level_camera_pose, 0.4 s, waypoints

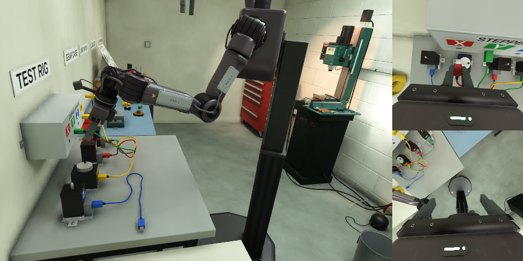R -47 -85 1213, 0 100 0, 28 0 96, 110. L -323 342 737, -41 91 -11, -25 0 97, 18. Base. Camera 559, 3 37 93, 100 -8 0
R488479553500600500528500596110 L419585434459591489475500597018 B500500500

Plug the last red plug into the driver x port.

R488479554500600500529500596110 L415586433459590489475500597000
